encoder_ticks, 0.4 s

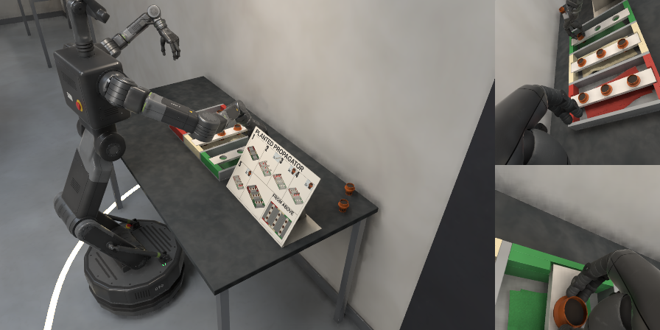R joints 56 41 -73 73 31 -63 73, 593 -327 67, 0 0 -100, 87 -50 0, 31, tips 15 22 125, 24 66 126, 7 69 125, -10 43 56, -22 42 51. L joints 66 41 -31 70 89 -102 -55, 523 296 333, -1 0 -100, -20 98 0, 72, tips 15 -3 124, 24 -90 126, 6 -90 125, -10 -40 66, -21 -39 60. Torso joints 393. Base. Camera -545 -1579 1157, 53 61 -59, 76 -65 1
2691,2511,1223,2876,2406,1336,2882,31,15,22,125,24,66,126,7,69,125,-10,43,56,-22,42,51,2801,2515,1693,2848,3065,882,1420,72,15,-3,124,24,-90,126,6,-90,125,-10,-40,66,-21,-39,60,393,0,0,2048

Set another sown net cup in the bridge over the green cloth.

2690,2512,1223,2877,2406,1336,2883,52,14,13,124,24,81,126,7,81,126,-10,41,62,-22,41,54,2801,2515,1693,2848,3065,882,1420,72,15,-3,124,24,-91,126,6,-90,125,-10,-40,66,-21,-39,60,393,0,0,2048
